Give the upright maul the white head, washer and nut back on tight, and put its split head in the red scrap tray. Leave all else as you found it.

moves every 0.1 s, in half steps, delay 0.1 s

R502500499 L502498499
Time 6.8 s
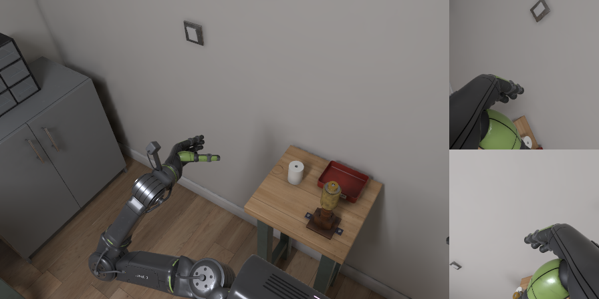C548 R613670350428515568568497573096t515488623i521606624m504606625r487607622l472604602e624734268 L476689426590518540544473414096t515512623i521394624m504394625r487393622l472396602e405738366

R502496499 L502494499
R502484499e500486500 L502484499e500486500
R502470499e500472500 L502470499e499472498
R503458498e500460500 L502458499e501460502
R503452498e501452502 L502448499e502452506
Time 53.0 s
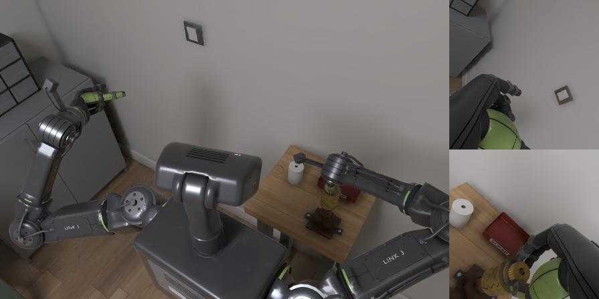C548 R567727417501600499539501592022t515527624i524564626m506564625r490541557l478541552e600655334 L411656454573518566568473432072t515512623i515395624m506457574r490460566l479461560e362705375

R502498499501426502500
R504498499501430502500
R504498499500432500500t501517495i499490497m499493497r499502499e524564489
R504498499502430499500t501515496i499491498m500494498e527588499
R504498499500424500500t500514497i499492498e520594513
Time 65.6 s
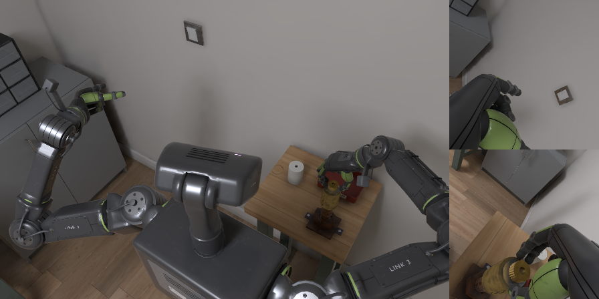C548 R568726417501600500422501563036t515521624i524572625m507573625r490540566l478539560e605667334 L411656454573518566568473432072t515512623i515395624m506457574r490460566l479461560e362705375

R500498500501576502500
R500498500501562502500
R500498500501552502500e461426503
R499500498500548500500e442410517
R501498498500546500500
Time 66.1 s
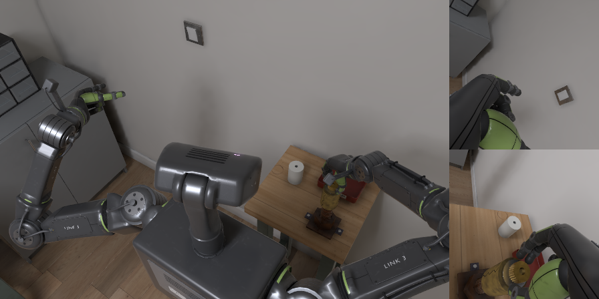C548 R568726417501600500478500598036t515521624i524572625m507573625r490540566l478539560e595644330 L411656454573518566569473432072t515512623i515395624m506457574r490460566l479461560e362705375

R501498498500546500500e452446520
R501500498498550501500e479480514
R502500499501552502500e501506512
R502498501502552501500e514520513
R504498501502556499500e516528518
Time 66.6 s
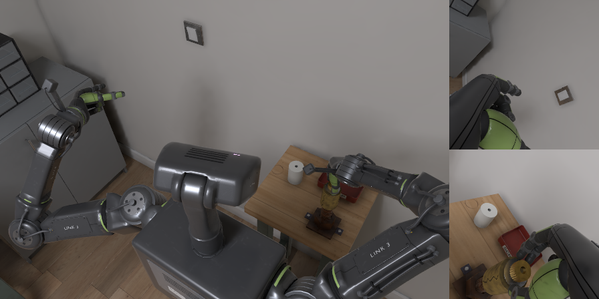C548 R567726417500600500519500598036t515521624i524572625m507573625r490540566l478539560e589637333 L411656454573518566569473432072t515512623i515395624m506457574r490460566l479461560e362705375

R502500501500574500500e516540539
R501500502501594502500e500536565
R501498502501608502500
R502500499500612500500
R502500499500614500500e436494587
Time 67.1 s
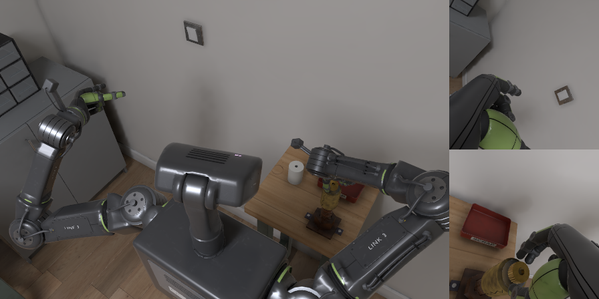C548 R568726417500600500590500543036t515521624i524572625m507573625r490540566l478539560e586644351 L411656454573518566569473432072t515512623i515395624m506457574r490460566l479461560e362705375

R501500498500614500500
R501500498498614501500e465534573
R501500498499610502500t500503500i500497500m500497500
R501500498499574502500t500506500i500494500m500494500
R502500499500528500500t501506499i500497499m500497499l501501499
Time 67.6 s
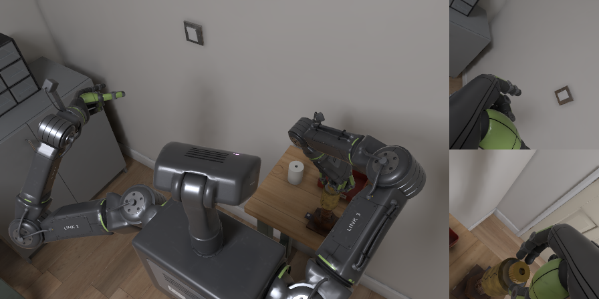C548 R568726417500600500588500453033t515523624i524571625m507571625r490540566l478539560e578649366 L411657454573518566569473432072t515512623i515395624m506457574r490460566l479461560e362704375

Rt500504500i500495500m500496500l501500500
R501498496t500498500i500496500m500496500
Ri500497501m500497501
Ri500498500m500496500
Rt500507499i499498499m500498499l500500499
Rt501515497i499494498m499495498r500500497l500500498
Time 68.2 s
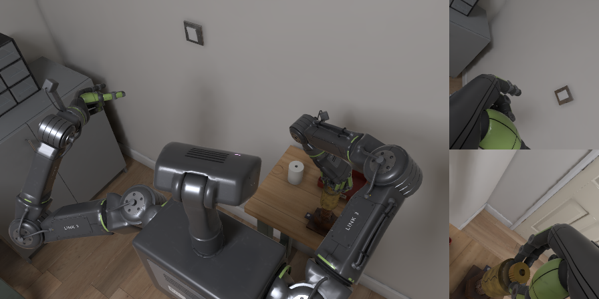C548 R568726417500600500585500448026t515524624i524565626m507566625r490540566l479539560e577650367 L411656454573518566569473432072t515512623i515395624m506457574r490460566l479461560e362705375

Rt502521494i499492497m499493496l501500497
R499498498500496500500t502519495m499492497r500500497
R501498498500462500500i498490497m500491496r500500497l501501497
R501498498500416500500m500491497
R501498498500392500500t501517495r500500497l500500498e536478444
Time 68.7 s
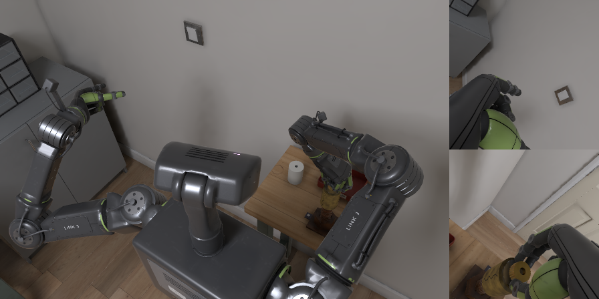C548 R568726417500600500591500459022t516528624i524564625m506565624r490540562l479539556e578649366 L411657454573518566569473432072t515512623i515395624m506457574r490460566l479461560e362705375

R501498496500388500500r500501497l500500498
R501498496500388500500e554496422
R501498498500388500500t500518495i499490497r500501497l500501498
R501498498500390500500e561522409
R501498498500394500500
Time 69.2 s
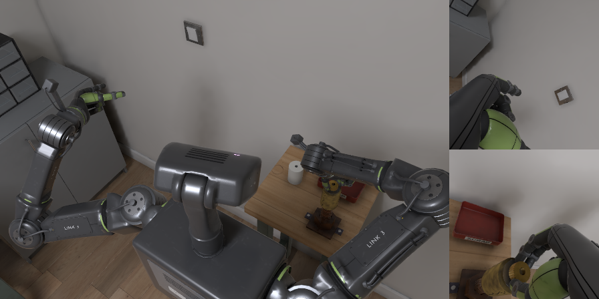C548 R568726417500600499581500559022t516528624i523564625m506565625r490541558l479540553e591648346 L411656454573518566568473432072t515512623i515395624m506457574r490460566l479461560e362705375

R501498498502402499500t499518495r500501499l500501499e542530423
R504498499502418501500
R504498499501426502500
R504498499500430500500r500501499l500501499
R502498501500434500500e522544483
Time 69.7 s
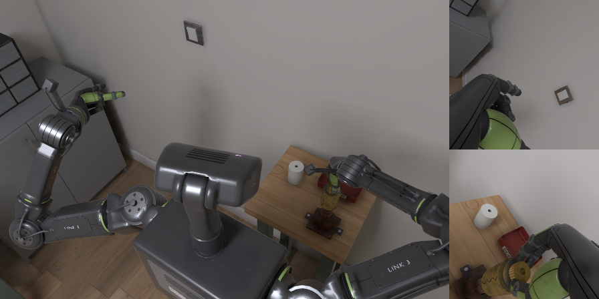C548 R567726417500600500506500600022t515528624i524564625m506565625r490542557l478541552e602656328 L411656454573518566568473432072t515512623i515395624m506457574r490460566l479461560e362705375

R502498501500434500500e527570492
R504498499500430500500e526588503
R503498497500424500500e517582516
R504498499500418500500
R502498499500408500500
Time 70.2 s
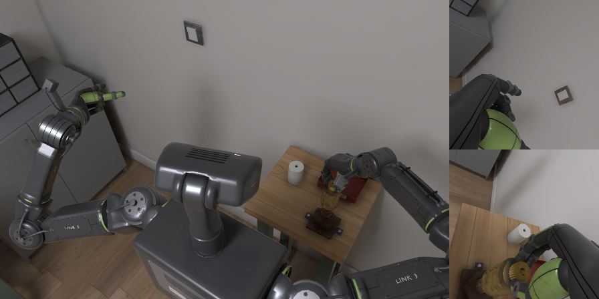C548 R568726417500600500444500583022t515528624i524564625m506565625r490542556l478542551e608674328 L411656454573518566569473432072t515512623i515395624m506457574r490460566l479461560e362705375

R502498499500398500500
R500498500502388499500e474516589
R499498498502386499500
R499498498499386498500
R499498498499386496500e445500597
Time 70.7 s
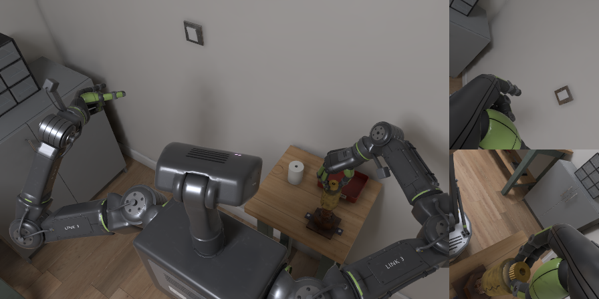C548 R568726417499600501401499489022t515528624i524564625m506565625r490542556l478542551e600682353 L411656454573518566569473432072t515512623i515395624m506457574r490460566l479461560e362705375

R501498498499386496500e440484588
R501498498499386498500e439456570
R501498498499412498500t500509498i499495499m500496499e451448546
R501498498501458496500t500501500i500500501m500499500
Rt500498500i500502500m500502500
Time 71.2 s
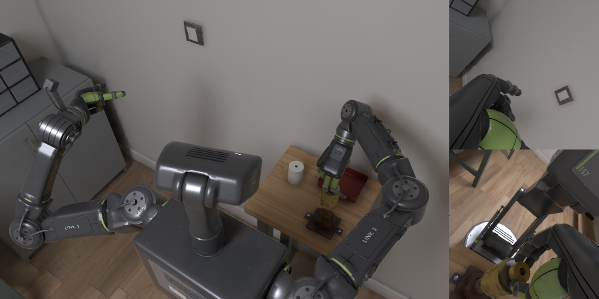C548 R567726417498600500447499415022t515527624i524564625m506565625r490542556l478542551e588675368 L411657454573518566569473432072t515512623i515395624m506457574r490460566l479461560e362705375

Rt500496500i500504500m500504500
Rt499495500i500507500m500507500r500499502l500499501
R501498498500500500500t500495500i500506500r500497503l501497503
Rt500498500r500498506l500499504
Rl500499503
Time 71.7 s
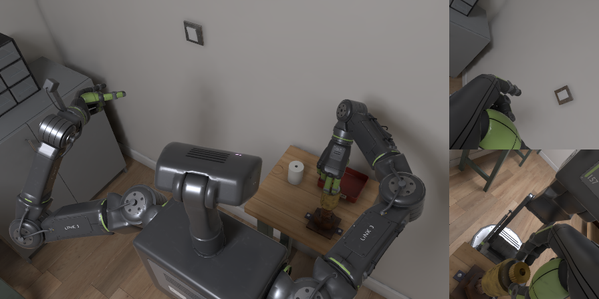C548 R568726417500600500451500413035t515522624i524571626m506571625r490541558l478541552e588674368 L411656454573518566569473432072t515512623i515395624m506457574r490460566l479461560e362705375

R501500498500524500500r500500503l500501504
R501500498500564500500r500500502l501499504e527500469
R503498497500592500500r500500502l501499504
R503496497500602500500r500500502
R501498498502602501500r500500502e550494421
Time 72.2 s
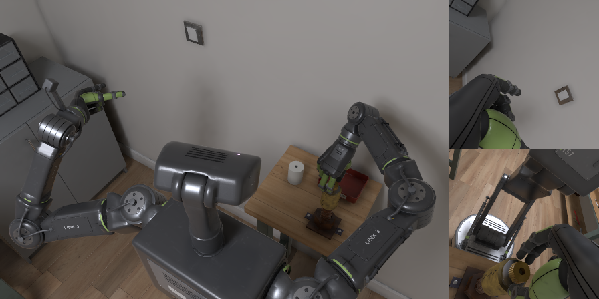C548 R568726417501600500420500440036t515521624i524572625m506573625r490540563l479539558e593675362 L411657454573518566569473432072t515512623i515395624m506457574r490460566l479461560e362705375

R499498498502602501500r500500502
R499496496501602502500e539484412
R499498498501602502500
R501498498502600499500e520470419
R501496498502598499500
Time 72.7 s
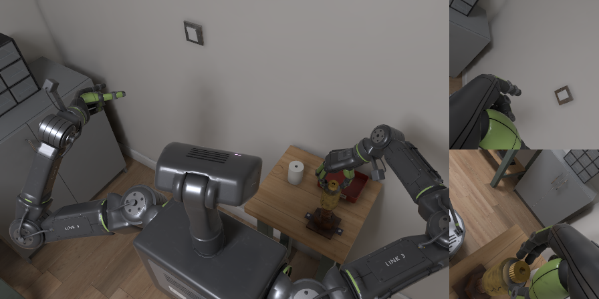C548 R568726417500600499405501533036t515521624i524572625m506573625r490540566l479539559e604672340 L411656454573518566568473432072t515512623i515395624m506457574r490460566l479461560e362705375

R499496498502592501500e498446442
R499498498502580501500
R499498498502572501500e474424481
R500498500501568502500e456408500
R500498500501560502500
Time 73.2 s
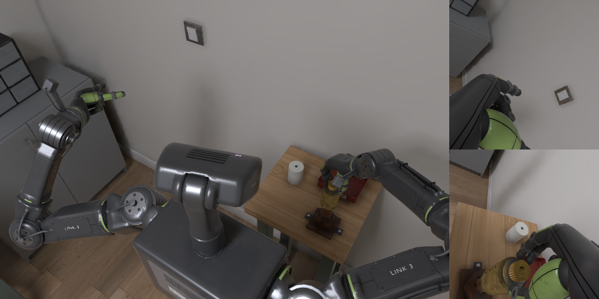C548 R568726417501600500459500591036t515521624i524572625m506573625r490540566l479539559e602656327 L411656454573518566569473432072t515512623i515395624m506457574r490460566l479461560e362705375

R500498500500556500500e453430518
R499498498498554501500e474466518
R502500499500562500500e499502517
R504500501500574500500e512528526
R504498501502572501500t500508500i500492500m500492500e513534532
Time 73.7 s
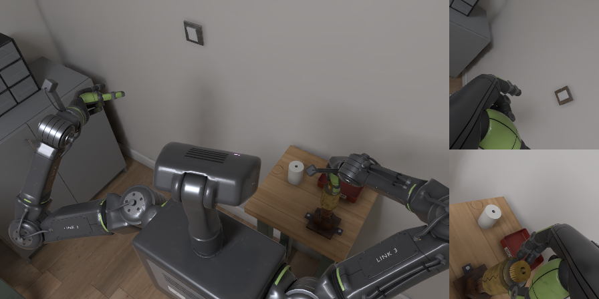C548 R567726417501600499522501598036t515521624i524572625m506573625r490540566l479539559e594645333 L411656454573518566569473432072t515512623i515395624m506457574r490460566l479461560e362705375

R502498501502546501500t500503500i500499500m500498500e509526524
R501498502500520500500t500501500i500499500m500499500
Rt500504500i500495500m500495500
R501498498t500499500i500495500m500495500
Ri500494500m500495500
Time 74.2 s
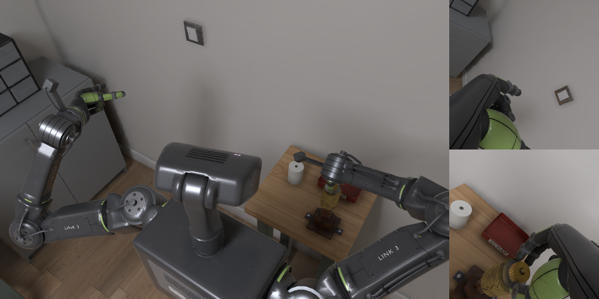C548 R567726417500600500549500587029t515525624i524568626m506569626r490540566l479539559e595648337 L411657454573518566569473432072t515512623i515395624m506457574r490460566l479461560e362705375

Rt500505499i499498499m500498499
Rt501513497i499495498m500495497r500501498l500500498
Rt502520494i499492497m500492496r500500497
Rt502520494i499490497m500491496l501500497
R501498498500484500500r500500497
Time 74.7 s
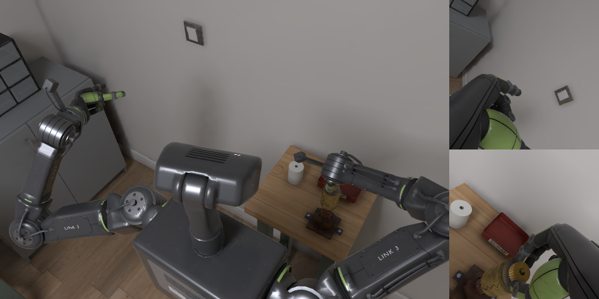C548 R568726417500600500549500587022t515527624i524564625m506565625r490540564l479539558e595648336 L411656454573518566569473432072t515512623i515395624m506457574r490460566l479461560e362705375

R501498498500450500500t501518495m500491497r500500497l501501497
R503498497500426500500
R503498497500424500500r500500497l500500498
R502498499502430499500l500500498
R500498500502432499500r500501497l500500498e530562481
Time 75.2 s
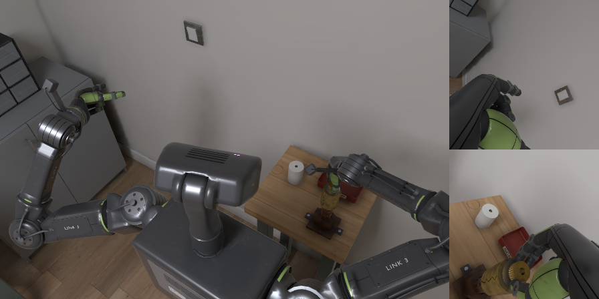C548 R568726417500600499505501600022t515528624i524564625m506565625r491540560l479540554e600653328 L411656454573518566568473432072t515512623i515395624m506457574r490460566l479461560e362705375

R502498499500432500500
R503498497500432500500
R501498498500430500500r499501499l500501499
R501498498500420500500
R501498498500410500500
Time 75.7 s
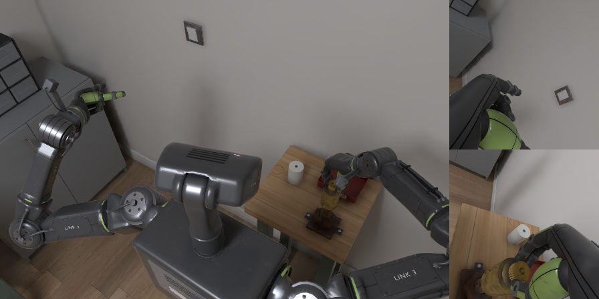C548 R568726417500600500444500583022t515528624i524564625m506565625r490541557l479540552e606668328 L411656454573518566569473432072t515512623i515395624m506457574r490460566l479461560e362705375

R502498499500404500500r500501499l500501499e490532565
R500500500499398498500
R499500498501396498500e469512588
R501498498500396500500
R501498498499398498500
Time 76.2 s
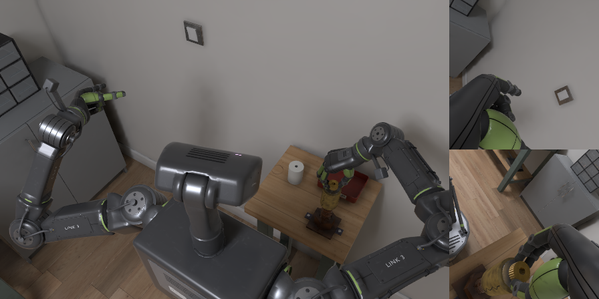C548 R568726417500600500400500505022t515528624i524564625m506565625r490542556l478542551e603677346 L411656454573518566569473432072t515512623i515395624m506457574r490460566l479461560e362705375

R499500498499398498500e449500582
R501500498499396498500
R501498496499398498500e446474564
R501498496499428496500e461466536
R503496497501470496500
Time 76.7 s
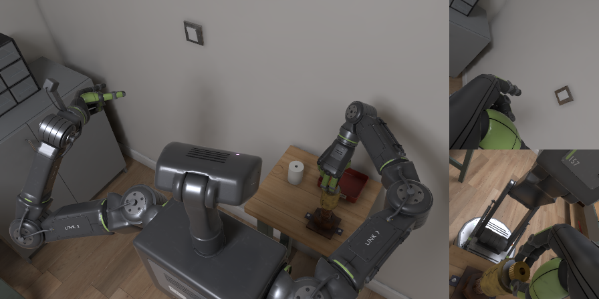C548 R567726417498600500440499420022t515528624i524564625m506565625r490542556l478542551e589676367 L411657454573518566569473432072t515512623i515395624m506457574r490460566l479461560e362705375

R503494497
R503492495
R503492497
hold
R499498498
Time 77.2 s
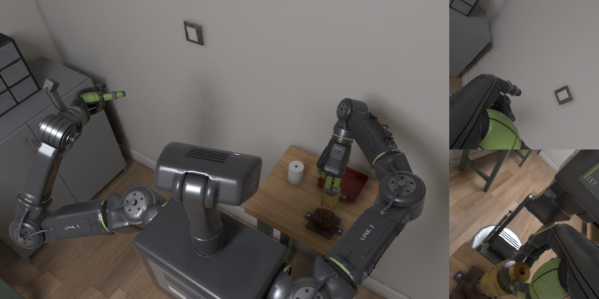C548 R568725417500600500451500413022t515528624i524564625m506565625r490542556l478542551e587673368 L411656454573518566569473432072t515512623i515395624m506457574r490460566l479461560e362705375

hold
hold
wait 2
R501496496
hold
hold
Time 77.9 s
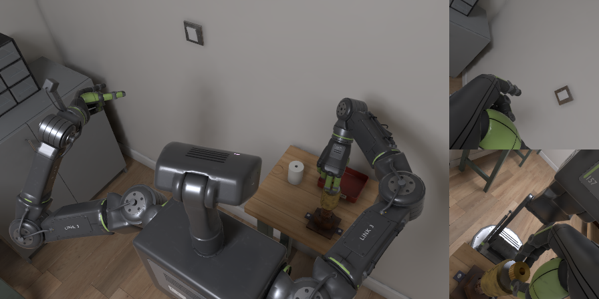C548 R568725417500600500451500413022t515528624i524564625m506565625r490542556l478542551e588673368 L411657454573518566569473432072t515512623i515395624m506457574r490460566l479461560e362705375

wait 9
Rt503519494r500501500
hold
hold
hold
hold
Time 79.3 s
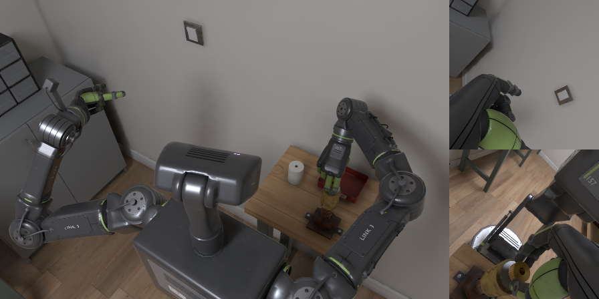C548 R568725417500600500451500413022t515528624i524564625m506565625r490543556l478542551e588673368 L411657454573518566569473432072t515512623i515395624m506457574r490460566l479461560e362705375

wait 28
R501494498
R501488498
R503478497500504500500e496484501
R508472498500510500500t501519494e497478497
R517476501500528500500e505488490
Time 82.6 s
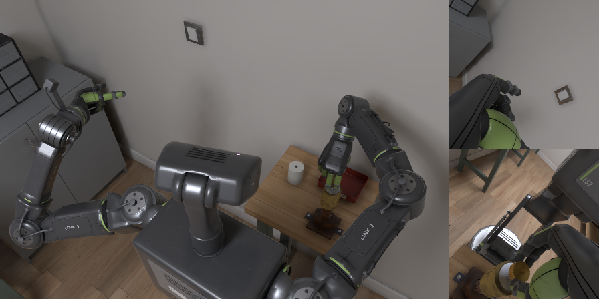C548 R568721417500600500449500414022t516528624i524564625m506565625r490543556l478542551e587672368 L411657454573518566569473432072t515512623i515395624m506457574r490460566l479461560e362705375

R528484502501548502500e517498480
R537494504501562502500e525504472
R543498504500570500500e529506464
R541500505500572500500e531504462
R541502505502572499500e533502455
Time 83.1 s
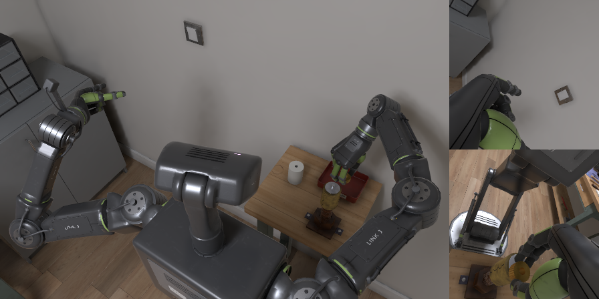C548 R577719418500600500412500452021t515528624i524564625m506565625r490543556l478542551e592671362 L411656454573518566569473432072t515512623i515395624m506457574r490460566l479461560e362705375

R537506506502570499500e532504451
R535516505502570499500e532506447
R530536502500572500500e533512442
R523554502501572502500e532516439
R519566501502570501500e530520437
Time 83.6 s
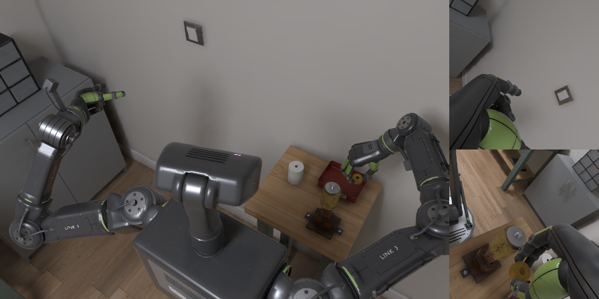C548 R587728420500600499403500525021t515528624i524564625m506565625r490543556l478542551e602674345 L411656454573518566568473432072t515512623i515395624m506457574r490460566l479461560e362705375

R519570501502570499500e525518441
R519572501502572499500e519512451
R517572501502570499500
R513576501502560499500
R511586501500546500500
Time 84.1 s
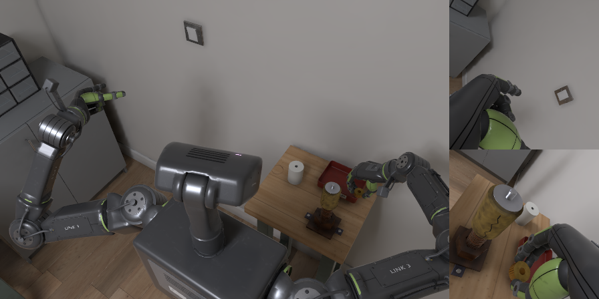C548 R591746421500600500435500576021t515528624i524564625m506565625r490543556l478542551e607677334 L411656454573518566569473432072t515512623i515395624m506457574r490460566l479461560e362705375

R506596500500528500500e501530510
R502602499502510499500e499540517
R500596500502502499500
R500582500
R502556499
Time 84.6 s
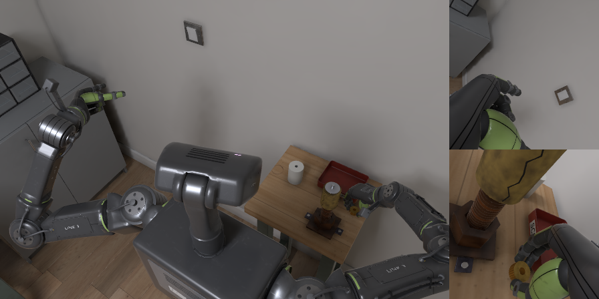C548 R592772421500600500449500586021t515528624i524564625m506565625r490543556l478542551e607687336 L411656454573518566569473432072t515512623i515395624m506457574r490460566l479461560e362705375

R501534498
R499518498
R499512498t502514496i498493498m500493497
Rt501505499i499498499m500498499
Rt500499500i500501500m500501500
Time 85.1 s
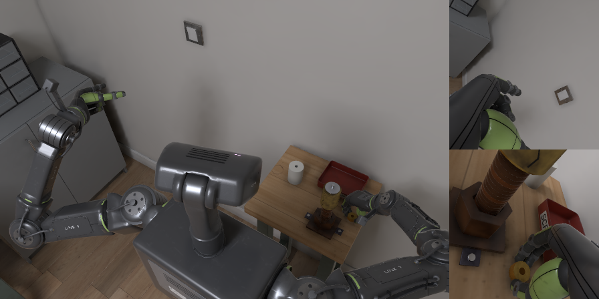C548 R592780421500600500449500586022t515528624i524564625m506565625r490543556l478542551e606694338 L411656454573518566569473432072t515512623i515395624m506457574r490460566l479461560e362705375

R499500498t500497500i501503500m500503500
Rt500495500i500505500m500505500
Rt500490500i500511500m500511500r500498503l500500503
Rt500489500m500509500r500497504l500499503
Rt500489500i500506500m500505500r500498506l501498506
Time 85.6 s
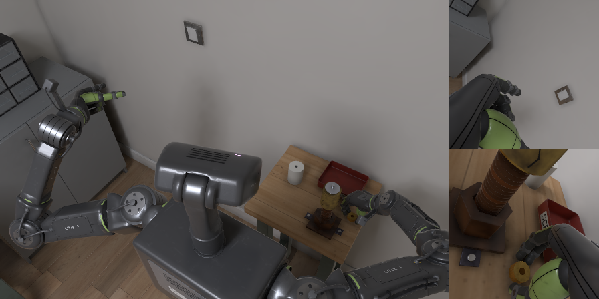C548 R592780421500600500449500586038t515521624i524573625m506574625r490542558l478541552e606694338 L411656454573518566569473432072t515512623i515395624m506457574r490460566l479461560e362705375

Rl500499504
Rt500499500i499500500l500500503
Rt500503500r500500502l500500502
Rt500504500r500500502
Ri500499500m500499500r500500503l501499502
R501494498t501510499i500495500m500495499r500500501l501499500
R501486498t501517497i499492499m500492498r500500497l500500498
